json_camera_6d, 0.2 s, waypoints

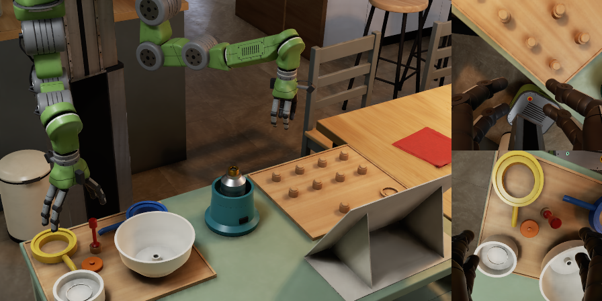R -377 148 1568, -1 85 53, 66 -39 64, 126, tips 18 -74 147, 18 74 147, -18 74 147, -18 -74 147. L 182 -97 1979, -1 85 53, -34 49 -80, 46, tips 18 31 147, 18 -31 147, -18 -30 146, -18 30 146. Base. Camera 1144, 2 -85 -53
{"right": {"position": [-0.377, 0.148, 1.568], "rotation": [-0.753, -0.354, 0.554, 0.658, -0.393, 0.643], "gripper": 0.126, "thumb": [0.018, -0.074, 0.147], "index": [0.018, 0.074, 0.147], "middle": [-0.018, 0.074, 0.147], "ring": [-0.018, -0.074, 0.147]}, "left": {"position": [0.182, -0.097, 1.979], "rotation": [0.939, 0.191, -0.286, -0.344, 0.494, -0.798], "gripper": 0.046, "thumb": [0.018, 0.031, 0.147], "index": [0.018, -0.031, 0.147], "middle": [-0.018, -0.030, 0.146], "ring": [-0.018, 0.030, 0.146]}, "base": [0.000, 0.000, 0.000]}

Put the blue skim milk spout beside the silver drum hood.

{"right": {"position": [-0.372, 0.148, 1.569], "rotation": [-0.753, -0.357, 0.552, 0.657, -0.390, 0.645], "gripper": 0.126, "thumb": [0.018, -0.074, 0.147], "index": [0.018, 0.074, 0.147], "middle": [-0.018, 0.074, 0.147], "ring": [-0.018, -0.074, 0.147]}, "left": {"position": [0.187, -0.095, 1.981], "rotation": [0.939, 0.194, -0.284, -0.343, 0.492, -0.800], "gripper": 0.046, "thumb": [0.018, 0.031, 0.147], "index": [0.018, -0.031, 0.147], "middle": [-0.018, -0.030, 0.146], "ring": [-0.018, 0.030, 0.146]}, "base": [-0.001, -0.001, 0.000]}
